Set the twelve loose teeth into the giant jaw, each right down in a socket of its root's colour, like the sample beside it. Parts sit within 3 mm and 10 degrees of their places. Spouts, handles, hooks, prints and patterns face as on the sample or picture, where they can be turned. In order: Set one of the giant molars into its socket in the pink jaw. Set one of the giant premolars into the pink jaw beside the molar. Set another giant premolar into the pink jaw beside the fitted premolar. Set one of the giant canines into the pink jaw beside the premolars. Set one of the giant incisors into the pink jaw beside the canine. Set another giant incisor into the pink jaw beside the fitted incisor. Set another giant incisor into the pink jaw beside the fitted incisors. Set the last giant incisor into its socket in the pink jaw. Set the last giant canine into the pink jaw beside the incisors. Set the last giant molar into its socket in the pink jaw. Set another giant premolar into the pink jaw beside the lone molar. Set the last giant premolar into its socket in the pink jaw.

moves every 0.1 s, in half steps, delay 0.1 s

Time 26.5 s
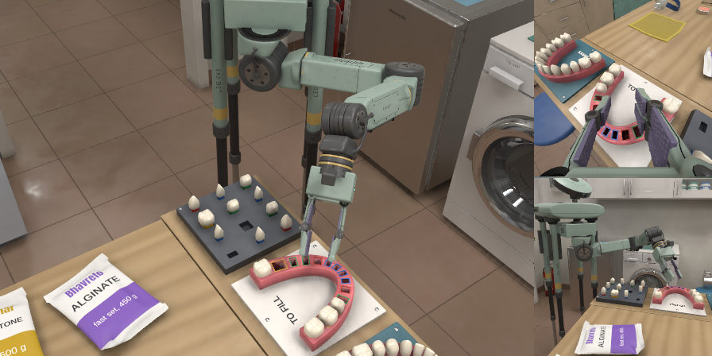C542 R522714439483566427403501524038e579700557

R468500565502460502500
R468500565502460500500
R468500567502460500500
R468500567502462500500
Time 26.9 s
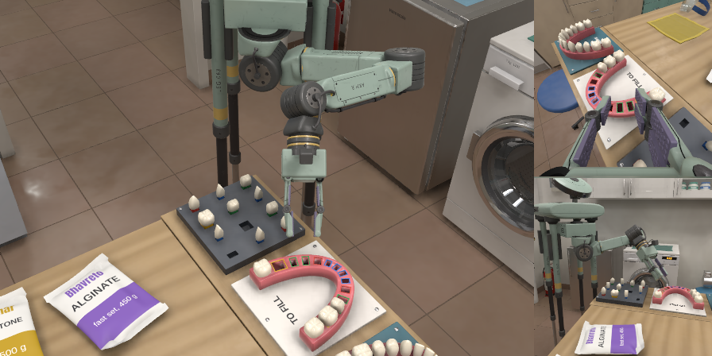C542 R516714453503567425400500496038e578691559

R468500567502462500500
R468500567502460500500
R468500567504460503500
R465508569504460503500
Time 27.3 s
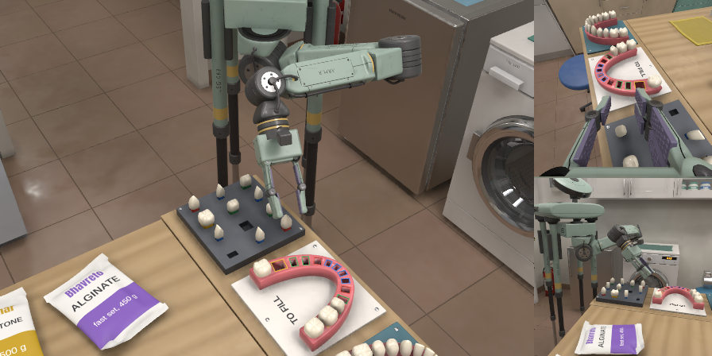C542 R509714467523567429405500470038e573681555

R465520571504462501500
R469536561502470500500
R478554541502482500500
R490556521502492500500
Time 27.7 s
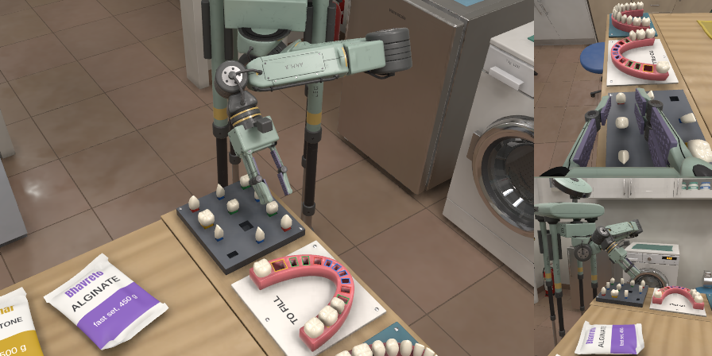C542 R502718481539567437415499447038e565674547

R497542508
R500522502
R500508500502500500500
hold
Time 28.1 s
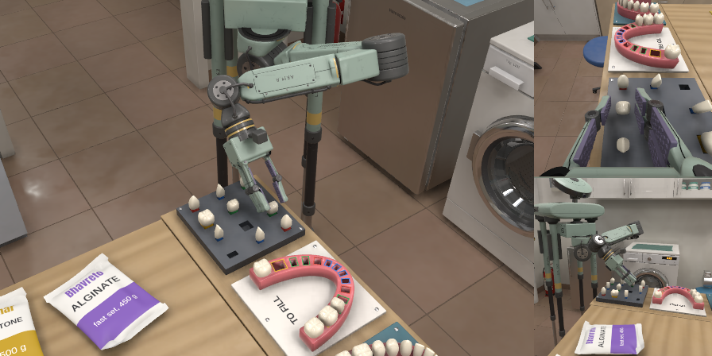C542 R501726483541567439417500444038e563675543

hold
R500500500500500500462
hold
hold
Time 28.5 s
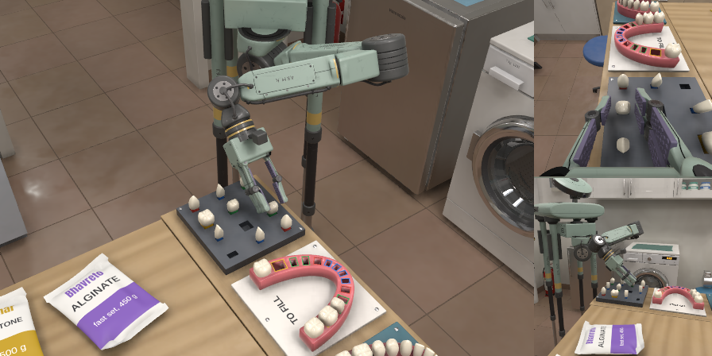C542 R501726483541568439417500444037e563675543

hold
hold
hold
hold
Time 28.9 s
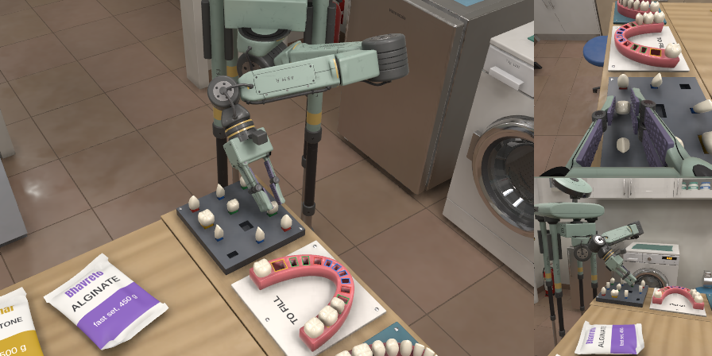C542 R501726483541568439417500444023e563675543

hold
R500492500
R500480500
R503456494500502500500
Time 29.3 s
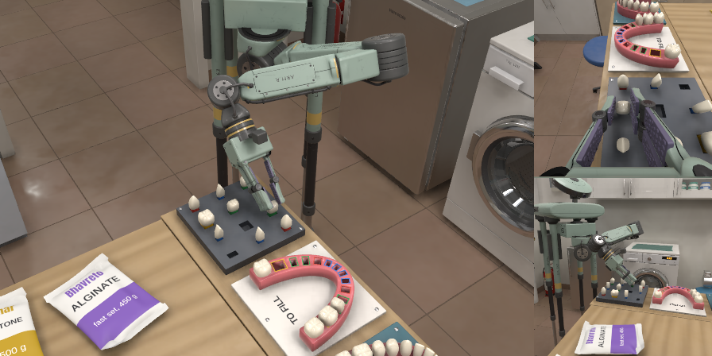C542 R501725483541568439417500444023e563675543

R509430485500506500500
R516424468500516500500
R528438448500528500500
R536462433500536500500
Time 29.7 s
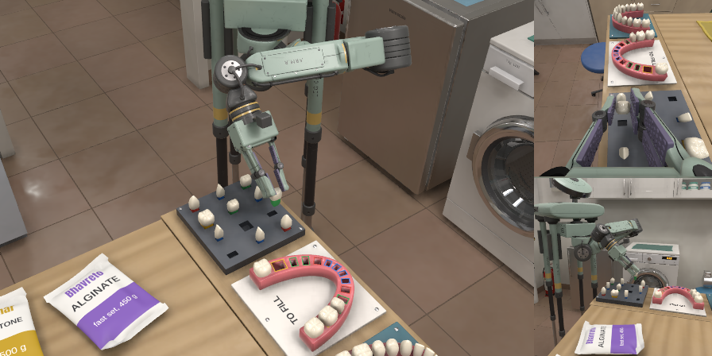C542 R503712479536568437413500450023e565673548

R542480426500540500500
R544492425498540500500
R544498425498538500500
R542500424498538500500
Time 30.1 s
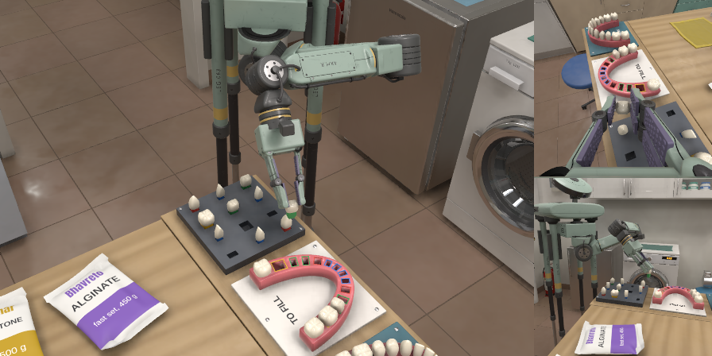C542 R512708464518568429403500475023e574682556

R542502422498540500500
R542502424498540502500
R544502423498540502500
R542502426498538500500
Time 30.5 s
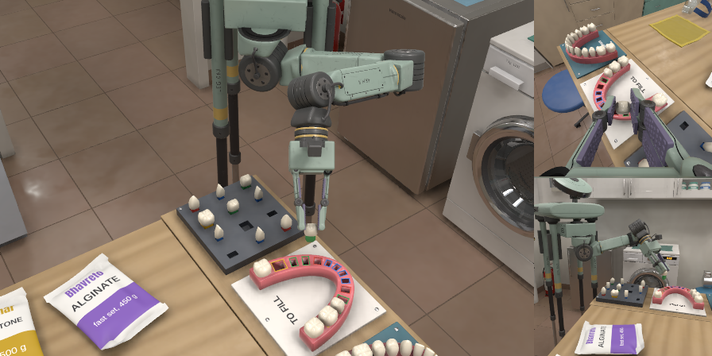C542 R521708448498568427400500503023e578693558

R540502424498538500500
R540504424500538500500
R543506420500538500500
R539520432498532500500
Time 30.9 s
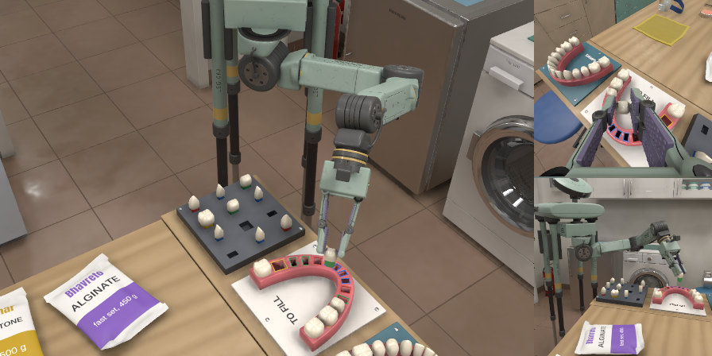C542 R530708432478568431405499530023e577701553

R527540452498520500500
R515546474498510500500
R504536491
R500520498
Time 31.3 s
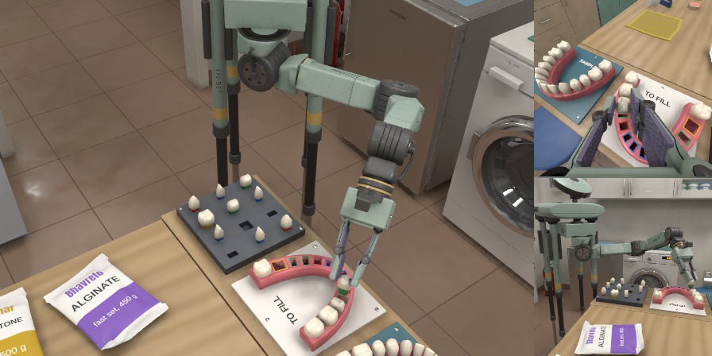C542 R535716424468568433410499543023e574707546

R500508500
hold
hold
R500506502
R500512502
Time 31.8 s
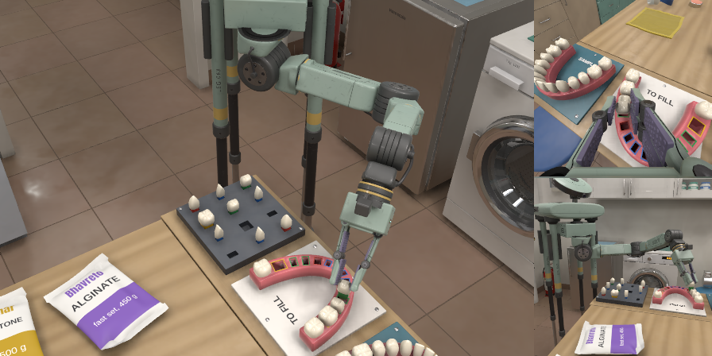C542 R535717423469568433409500542023e574709546

R500518502
R500522500
R500524500
R500528500502500498500
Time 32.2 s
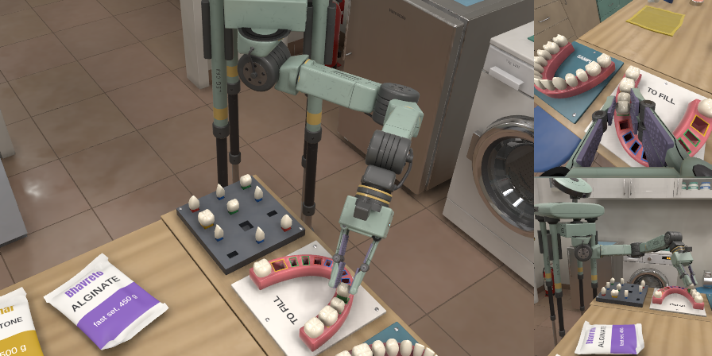C542 R535720424468567433409500542023e575711547

R500528500
R500524500
R502512500
R502502500
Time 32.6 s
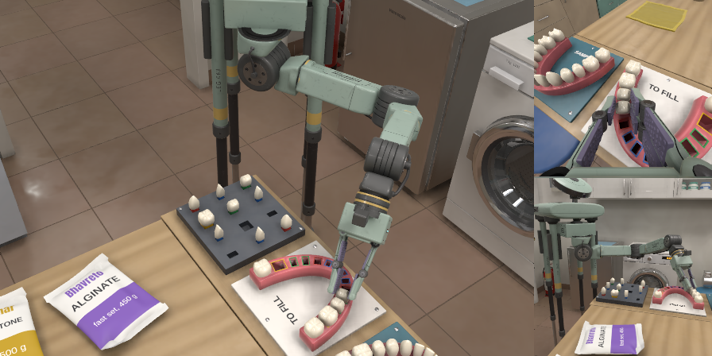C542 R534724424469567433409500542023e575713547

R502500500
hold
hold
R502500500500500500512
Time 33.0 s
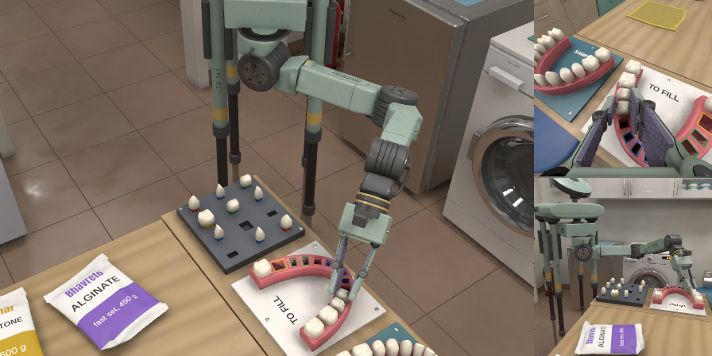C542 R534724424469568434409500542023e575712547

hold
hold
hold
hold
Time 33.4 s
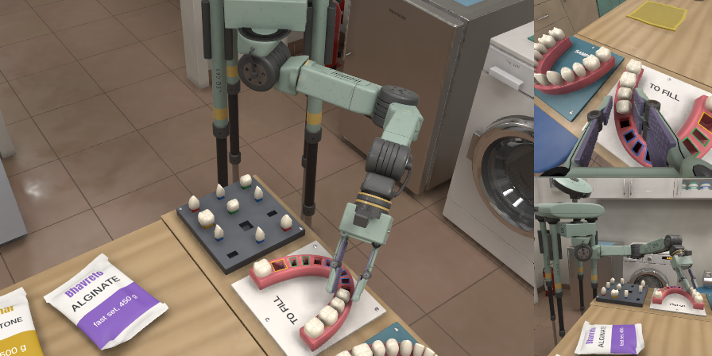C542 R535724424469568433409500542035e575713548

R498500500
R498492500
R498476500
R494460513500496500500
R482450533500488500500
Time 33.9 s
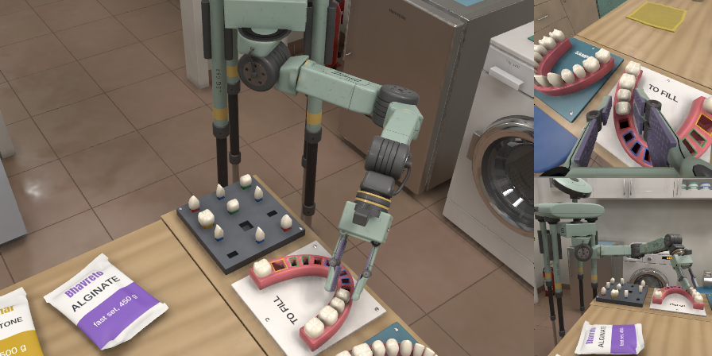C542 R534722424469568434409500543035e575711547

R472456552500480500500
R467474559500470500500
R469494557500464500500
R470502556500462500500
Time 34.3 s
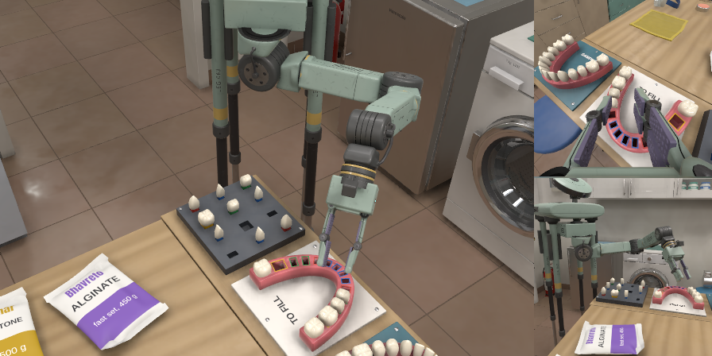C542 R530714433478568430405500530035e578704553

R470500556500462500500e503466517
R472500556502462500500e499466508
R472500554502462502500e492462499
R470500554502460500500e491462492
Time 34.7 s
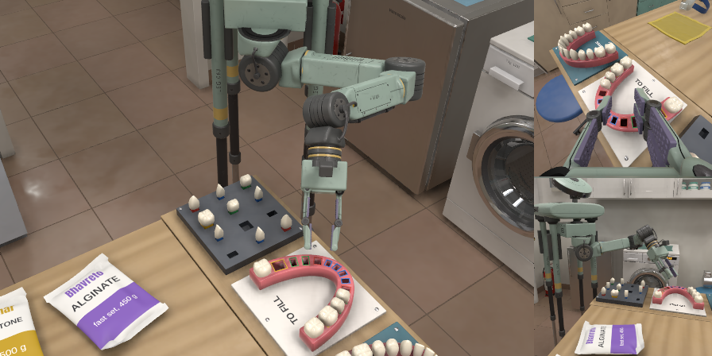C542 R524714444498568426400500503035e579697558

R470500554500462500500e483460483
R470500556500462500500
R472500556500460500500
R470502556502460500500
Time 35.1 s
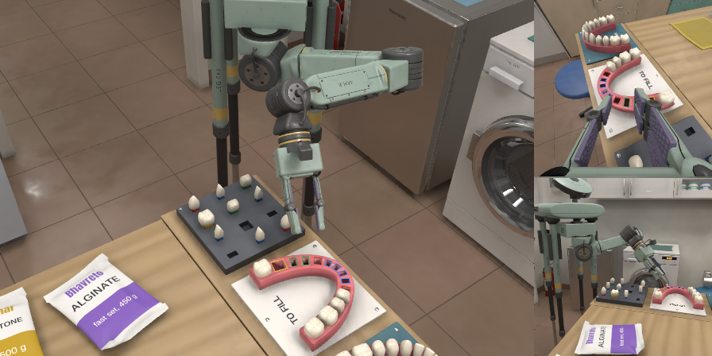C542 R518714456518567428403500476035e576689555

R467510557502462500500
R465522561502464500500
R470538554502470500500
R481552535502482500500
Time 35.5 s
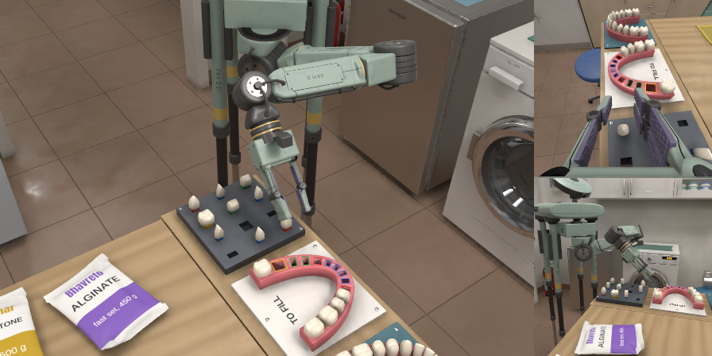C542 R511716468536567436413500451035e570681548

R491554517
R497540504
R498522500
R500508500
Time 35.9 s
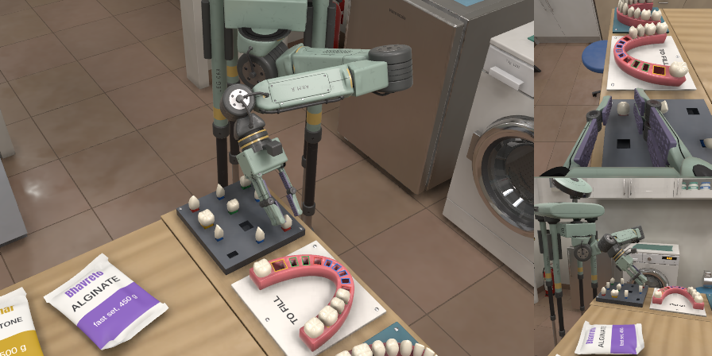C542 R509726473541568439417500444035e567683544

hold
hold
hold
R500500500500498500465
hold
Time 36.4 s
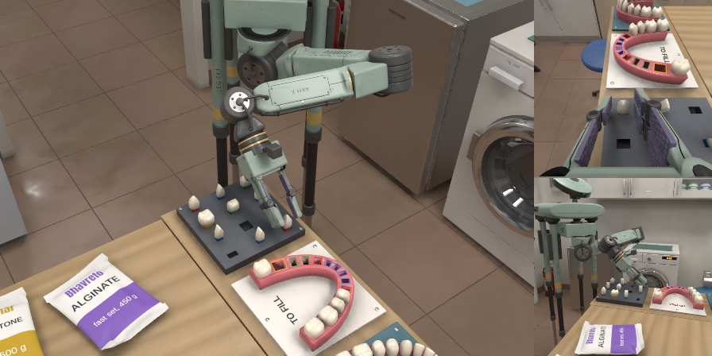C542 R509727473541568439417500444035e567683544

hold
hold
hold
hold
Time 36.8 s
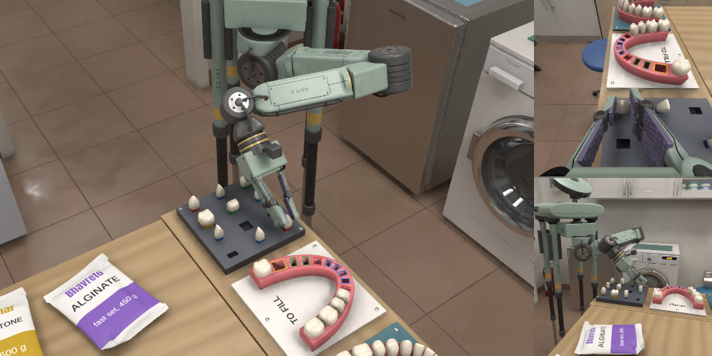C542 R509727473542568440418500443020e567683543

hold
hold
R500492500
R500478500
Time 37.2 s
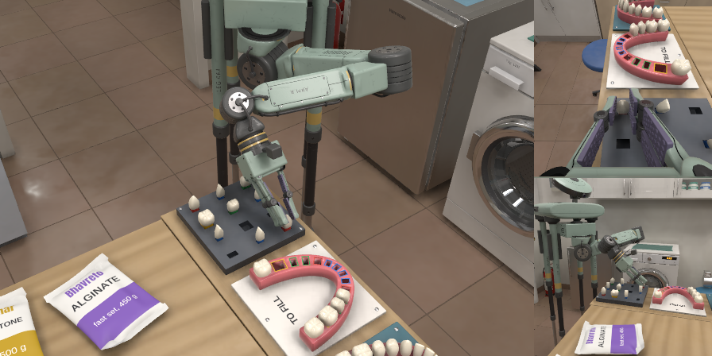C542 R509727473542568440418500443020e567683543

R505452495500504500500
R511428484500510500500
R520422467500520500500
R532442449500532500500
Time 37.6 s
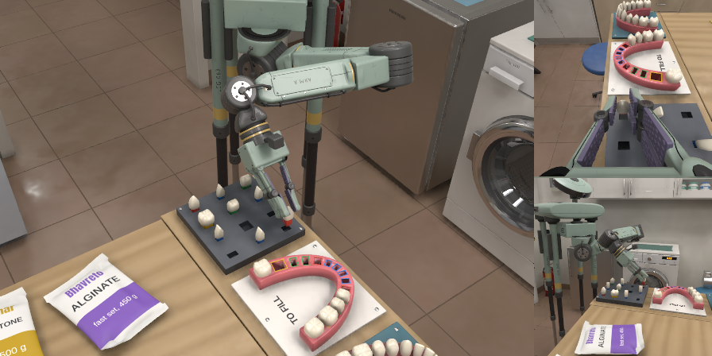C542 R510718471540568438416500446020e568680546

R542466434500538500500
R547482429498540500500
R548492427498542500500
R548498425498542500500
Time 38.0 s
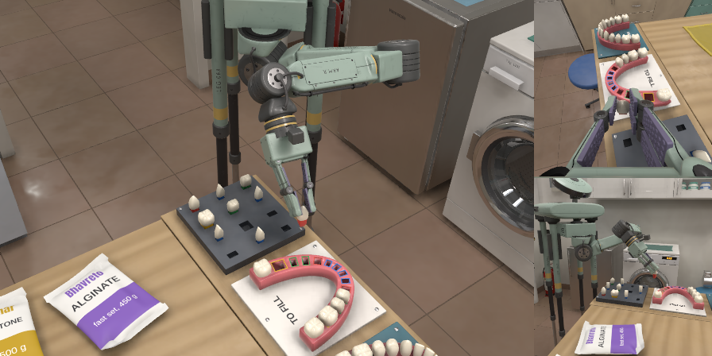C542 R517709459524569431405500468020e574685554

R548502427498542502500
R545504429498542500500
R547504429498542500500
R548504427500540500500
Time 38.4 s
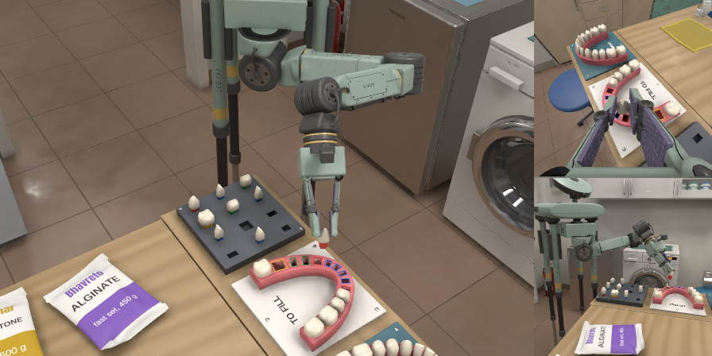C542 R527708444502568427400500497020e578695557

R543518432500534500500
R530540448498524500500
R518548469498514500500
R506540487
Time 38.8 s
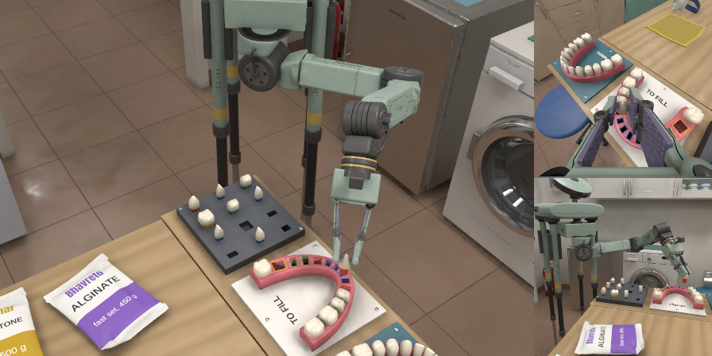C542 R535712431485568428402500521020e577703553

R500522498
R500510500
hold
R500500500
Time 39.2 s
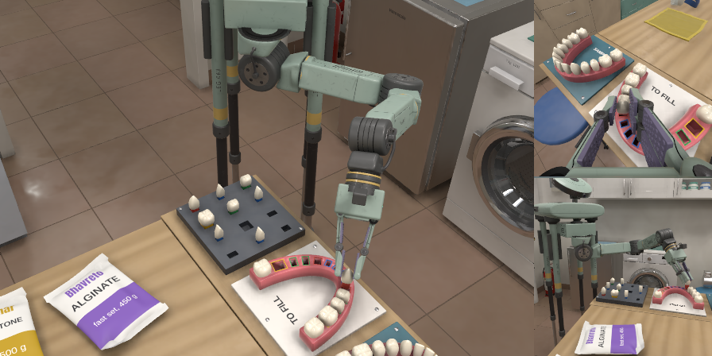C542 R536718429483568429403500523020e578707553

hold
hold
R500506500
R500512500
R500520500
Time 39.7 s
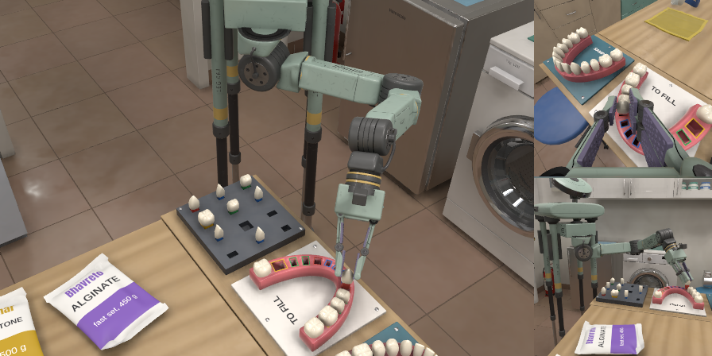C542 R536718429483568429403500523020e577707553

R500522500
R500524500
R500528500
R500528500
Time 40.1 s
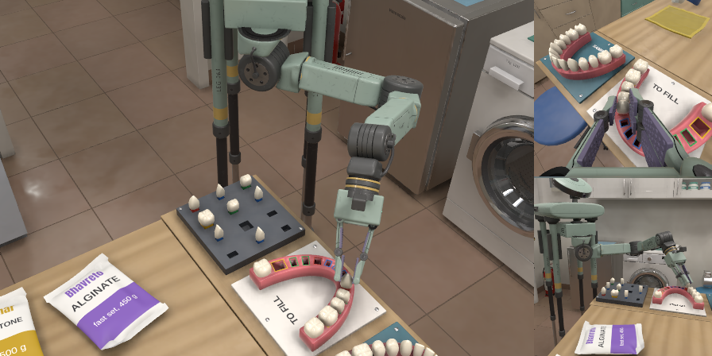C542 R536721429483567428403500523020e578709553

R500524500
R500510500
R500502500
R500500500
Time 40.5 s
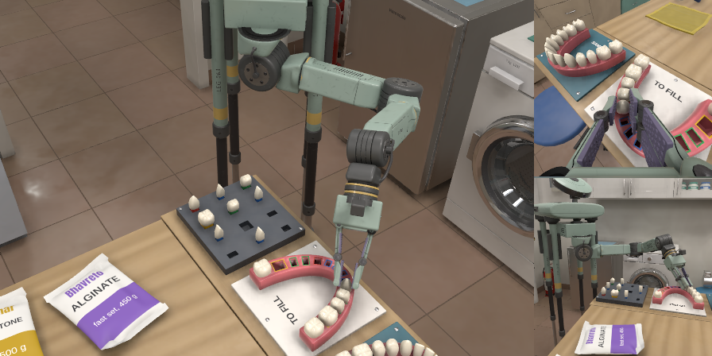C542 R536724429483567428403500523020e578711554

hold
hold
R500500500500500500511
hold
hold
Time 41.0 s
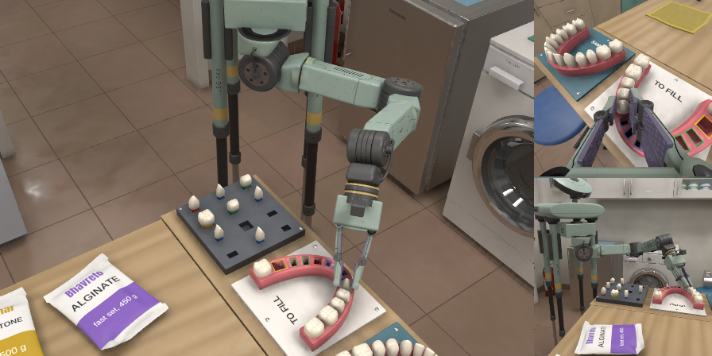C542 R536724429483568428403500523020e578711553

hold
hold
hold
R500492500
R500478500
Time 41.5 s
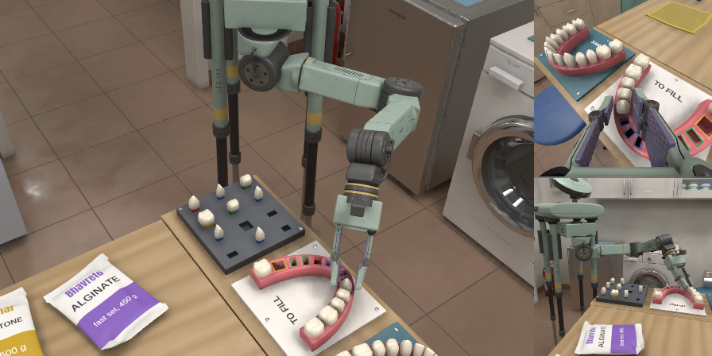C542 R536724429483568428403500523031e578711553

R490462508500496500500
R474448522500492500500
R455452537500482500500
R445474545500472500500
